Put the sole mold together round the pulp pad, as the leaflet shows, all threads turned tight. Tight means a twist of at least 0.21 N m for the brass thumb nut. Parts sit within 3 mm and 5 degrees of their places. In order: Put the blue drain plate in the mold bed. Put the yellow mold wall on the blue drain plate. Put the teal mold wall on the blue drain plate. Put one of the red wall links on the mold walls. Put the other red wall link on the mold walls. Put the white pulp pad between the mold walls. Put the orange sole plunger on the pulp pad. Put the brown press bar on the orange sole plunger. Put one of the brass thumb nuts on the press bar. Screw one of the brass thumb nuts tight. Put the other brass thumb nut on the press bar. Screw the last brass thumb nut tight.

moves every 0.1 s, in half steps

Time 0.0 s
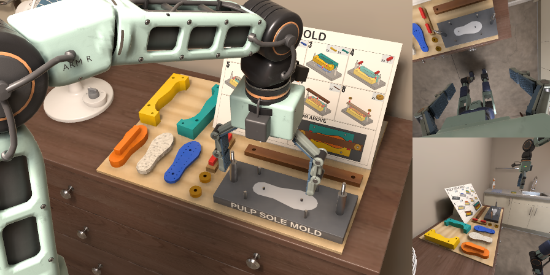C542 R514652393500600500590500457138e445558343

hold
B503502500
B511507500
B522515500
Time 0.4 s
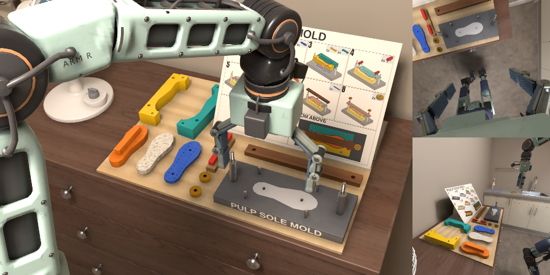C542 R514651396500600501590500457138e445558345

B532522500
B540528500
B546531500
B548533500
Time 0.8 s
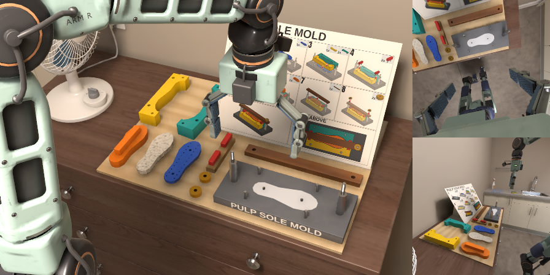C542 R510651418500600500590500457138e442558365

B548533499
B546531499
B541527500
B532522500
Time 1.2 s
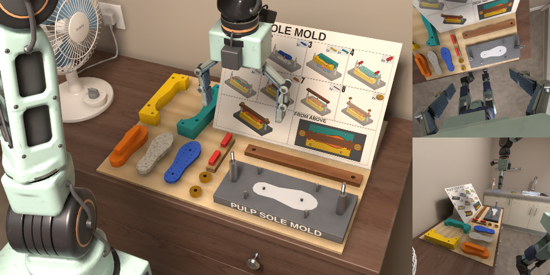C542 R507652441500600500590500457138e438558389

B522515500
B512508500
hold
hold
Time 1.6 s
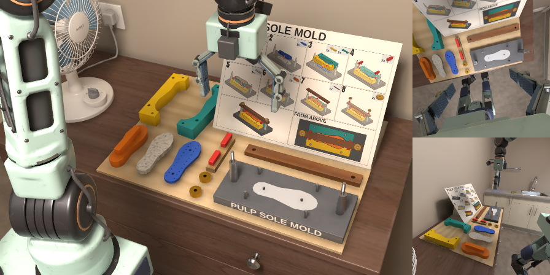C542 R506652446500600500590500457138e437558397

hold
hold
hold
hold
hold
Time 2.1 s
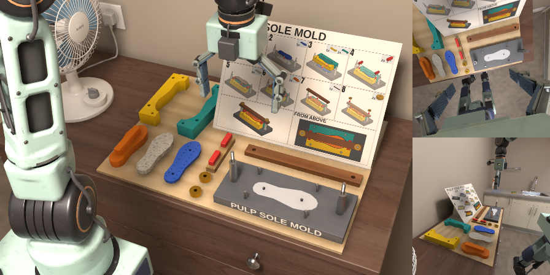C542 R506652445500600500590500457138e437558396

R492506503500500500460
R483514509500500500460
R469526518500500500460
R455540524500502500460
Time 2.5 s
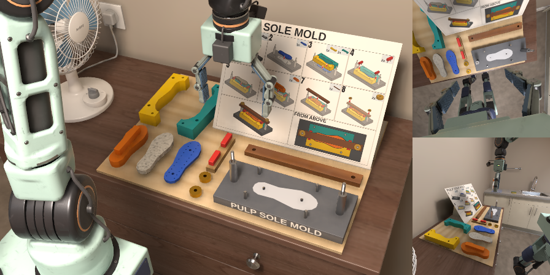C542 R503655448500600500590500457115e436558396

R444552530500502500460
R437560535500502500460
R433566538500502500470
R433570536
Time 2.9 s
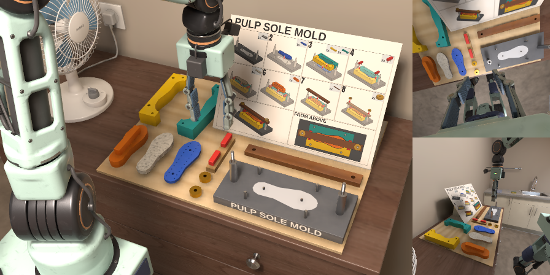C542 R490667455501600500589499455057e435558398

R435572534
R439572533
R443576532500502502500
R446580530
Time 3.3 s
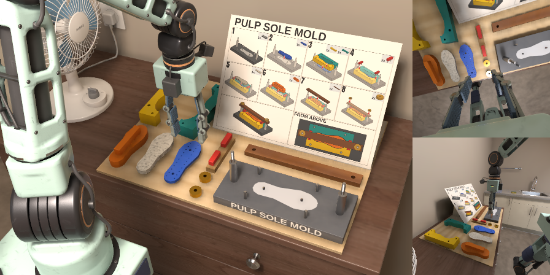C542 R476684462500600500589500455056e433560407

R455580524
R467576518
R479568510
R490554504
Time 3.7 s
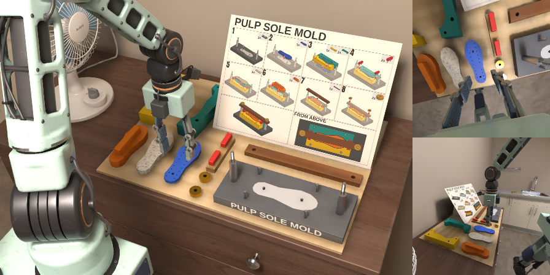C542 R468700467500600499589500454056e432565420

R496534501502500500500
R498520500
R500510502
R500504500
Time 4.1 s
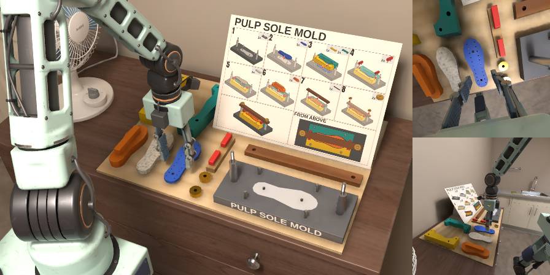C542 R468706467500600500589500454056e433567424

hold
hold
R500500500
hold
hold
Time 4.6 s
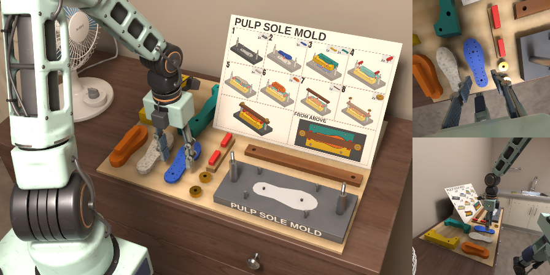C542 R468706467500600500589500454056e433567424

R498508502
R497516505500502500500
R497522505e496512523
R497524505e496514523
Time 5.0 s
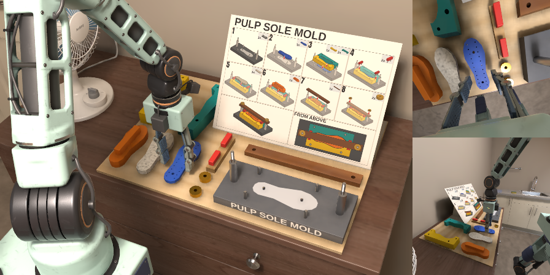C542 R467710468500600500589500454056e433569426

R498522502e501512518
R500516500e504508510
Re503504506
hold
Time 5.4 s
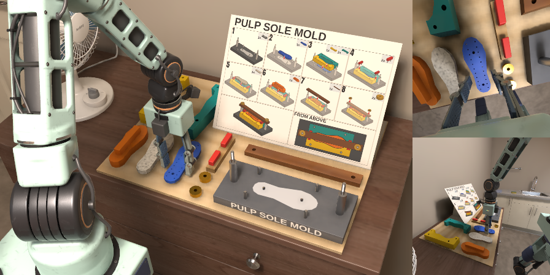C542 R467712468500600500589500454056e433571429

R500500500
hold
R500500500500500500472
hold
hold
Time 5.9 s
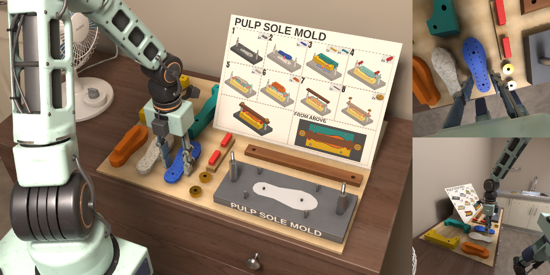C542 R467712468500600500589500454040e433571429

hold
hold
hold
R500498500
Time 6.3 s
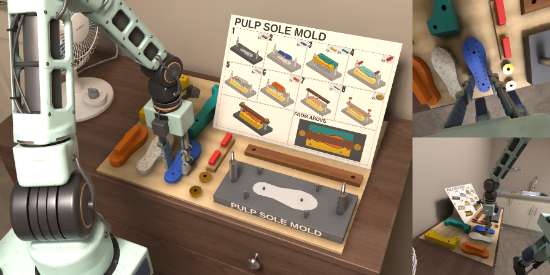C542 R467712468500600500589500454037e433571429

R500488500
R500474500
R504454497500504500500
R510434496500508500500
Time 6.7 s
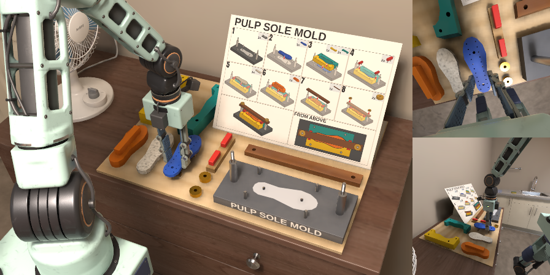C542 R468705467500600500588500452037e432568425

R525420490500520500500
R540410483498532500500
R556412474498546500500
R570422468498556500500
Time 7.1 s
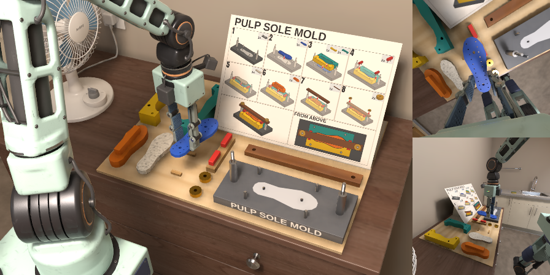C542 R477686463500600500571500430037e431562412

R581438462500564500500
R585454461500568498500
R585468461498570498500
R585482461498570498500
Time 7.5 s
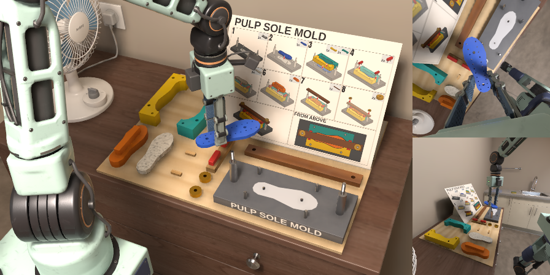C542 R496677454500600500527500404037e434561409

R587498461500568498500
R585510461500568498500
R585530461500568498500e535532559
R579550464500562498500e542540566
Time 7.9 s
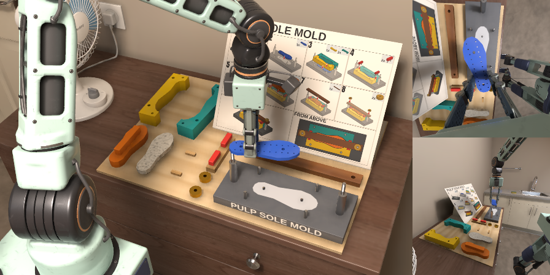C542 R514681445500600500477499403037e441566419

R566572470500550498500e547544563
R547584476500538498500e550544554
R524578488502522498500e537536538
R510564496502508498500
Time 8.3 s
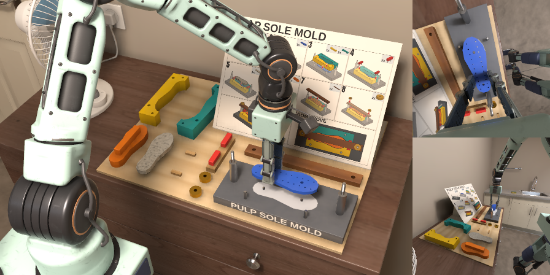C542 R523698441500600500454500411037e451575431

R502544498
R500524500
R498510500
R500506500
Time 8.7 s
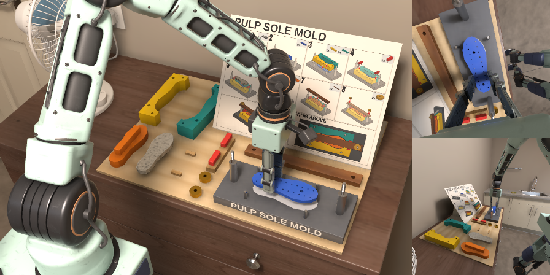C542 R523703441500600500454500411037e454578433

R500502500
hold
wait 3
R500502500
R500506498
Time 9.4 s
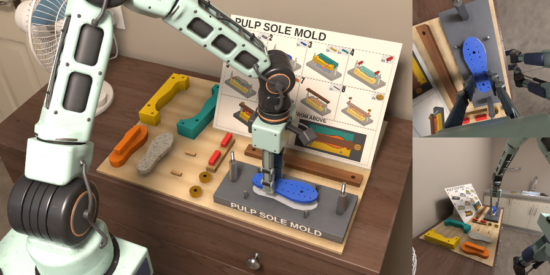C542 R523703441500600500454500411037e454578433

R500508498
R499510496
R499510496500498500500
R502508498
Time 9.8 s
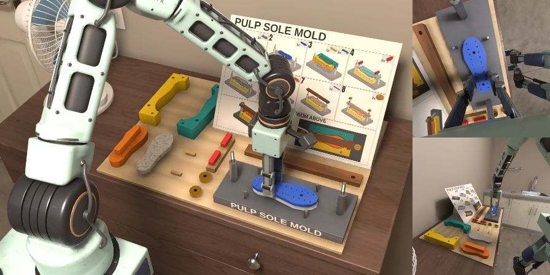C542 R523706440500600500455500411037e455579434

R502508500
R500510500
R500510500
R500508500
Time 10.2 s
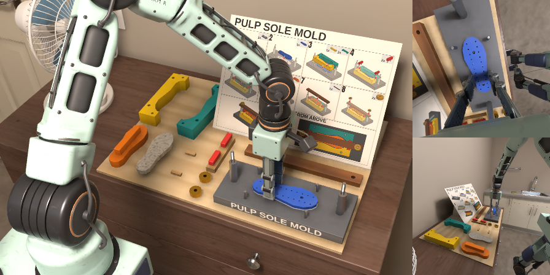C542 R523708440500600500455500411037e456580434

R500506500
hold
hold
R500502500498500500515
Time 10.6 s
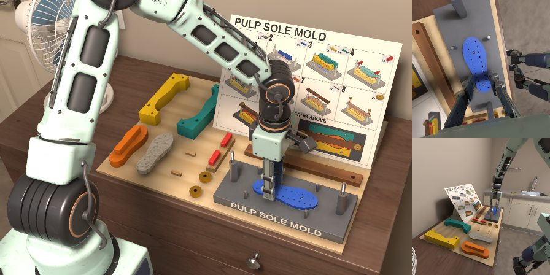C542 R523708440500600500455500411037e456580434

hold
hold
hold
hold
hold
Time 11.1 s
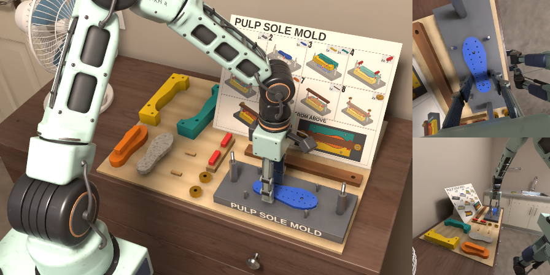C542 R523708440500600499455499411052e456580435

R500494500
R500482500
R498462502
R495440507500498500500
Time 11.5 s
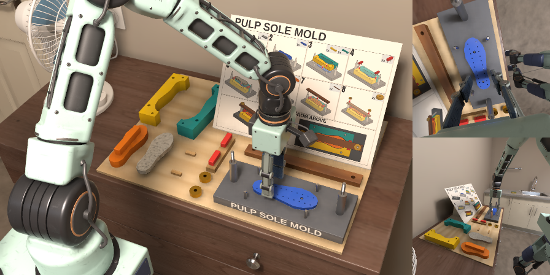C542 R523702441500600499455500411052e454578433

R487424520500490500500
R476416537500484500500
R465422555500476500500
R455436571500470500500
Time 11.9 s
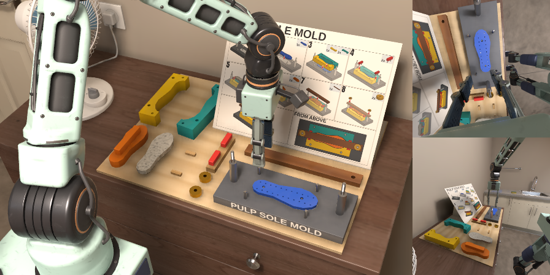C542 R517685450501600500468500405052e445571427

R449452580500464502500
R444464587500462502500
R442478589500462500500
R442486589500460500500e475508519
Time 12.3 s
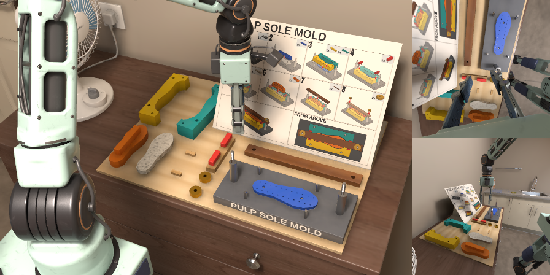C542 R504678469501600500496500400052e438569426

R443492591500460502500
R443498591500460502500
R441504591500460500500
R440506589500460500500
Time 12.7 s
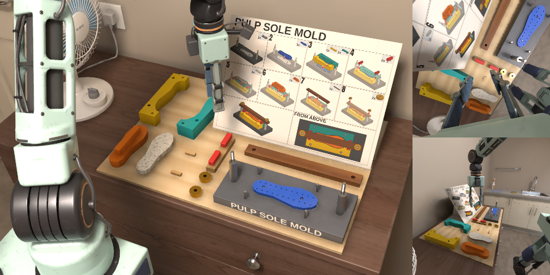C542 R491678489500600499526499403052e434573432

R442510589502460502500
R443514591502460502500
R441518591502460502500
R442520589502462500500
